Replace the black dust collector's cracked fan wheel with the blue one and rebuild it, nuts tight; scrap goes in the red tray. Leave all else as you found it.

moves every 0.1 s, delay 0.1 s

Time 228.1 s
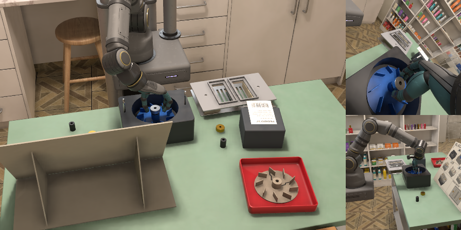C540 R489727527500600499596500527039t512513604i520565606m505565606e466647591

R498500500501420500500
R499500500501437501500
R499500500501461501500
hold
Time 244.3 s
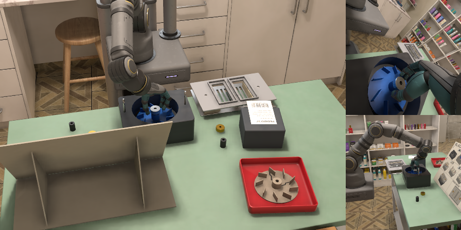C540 R489727527501600499578500563039t513513604i520565605m505565605e467655582

hold
R499500500
hold
hold
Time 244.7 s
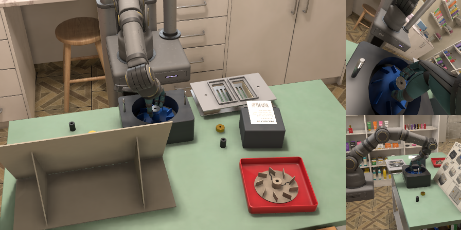C540 R489727527500600500540500592039t513513604i520565605m505565605e470661576

hold
Rt499506500i500494500m500495500
R500500500500501500500t499511500i500489500m500490500
R500500500500502500500t500508499i500496500m500497500
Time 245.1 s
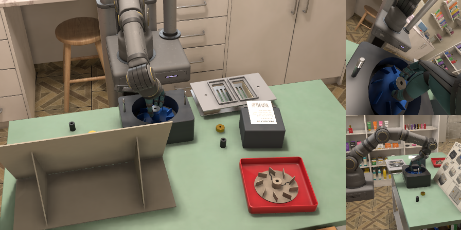C540 R489727527500600500539500592034t513515605i520562605m505563605e470661576

R499500500500505500500t500501500i500499500m500499500
R499500500500512500500t501509498i499495499m500496499
R499499500500522500500t502521494i498488497m499489497
R500499500500541500500t504531488i498483495m499484494
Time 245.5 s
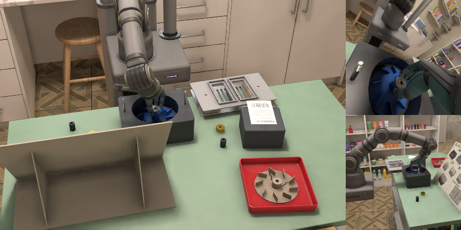C540 R489727527500600500544500590028t512519604i520559606m506560605e470661577

R500499500500558500500
R500499500500571500500t504531488i498483495m500485494
R500499500500577499500
R500499500500579499500
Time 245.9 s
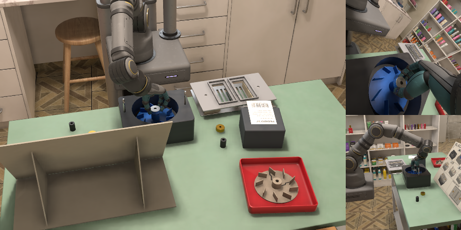C540 R489728527499600500589501546024t512521604i520557605m505558605e466654583

R499499499500579499500
R499499499500579500500
R499499499500578500500
R499499500499570500500
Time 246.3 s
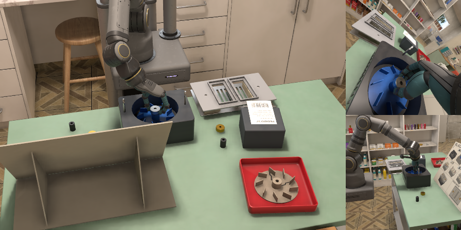C540 R489728527500600500596500472024t512520604i521557605m506557605e466642599

R499500500499560500500
R498500500499552500500
R499500500500544500500
R499500500499537500500
